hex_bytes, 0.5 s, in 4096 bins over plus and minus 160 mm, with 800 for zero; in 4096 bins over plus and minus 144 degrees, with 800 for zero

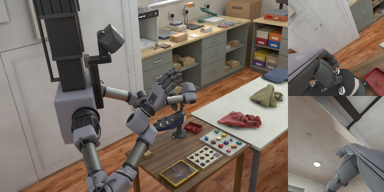R 89 512 1088, 84 -9 53, 3 -97 -23, 96, tips 15 -12 123, 26 105 124, 5 106 125, -16 106 122, -40 102 103. L 169 1041 1774, 0 100 0, 70 0 -71, 24, tips 15 -27 124, 22 -67 126, 5 -66 125, -11 -40 66, -27 -37 59. Base. Camera 1232, -3 46 89, 100 7 0

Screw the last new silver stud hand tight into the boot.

8008008008008008000008008008008008008008008008008008008008008008007FE7FD7F4800800800DDF8037BF8007F6871801800841800800800800800800800800800800
